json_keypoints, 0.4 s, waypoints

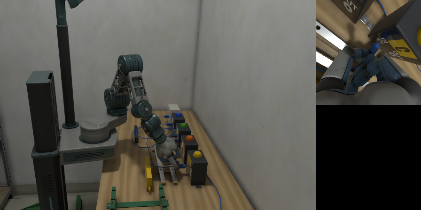R 429 -204 58, 50 -9 -86, -18 -98 0, 5, tips 0 -12 157, -23 0 99, 0 12 158, 10 0 138. Base. Camera 7 -1229 770, 28 90 -34, 96 -28 4
{"arm": {"points": [369.7, -193.7, 161.3, 431.4, -191.7, 57.6, 426.9, -216.5, 57.6], "thumb": [0.0, -12.1, 157.4], "index": [-23.0, 0.0, 98.6], "middle": [0.0, 12.1, 158.0], "ring": [10.0, 0.0, 138.2]}, "base": [0.0, 0.0, 0.000]}

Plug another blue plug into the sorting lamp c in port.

{"arm": {"points": [384.4, -196.0, 161.4, 446.0, -194.4, 57.7, 441.7, -218.3, 57.6], "thumb": [0.0, -11.9, 157.1], "index": [-23.3, 0.0, 98.9], "middle": [0.0, 11.4, 157.7], "ring": [11.5, 0.0, 137.1]}, "base": [0.1, 0.0, 0.000]}
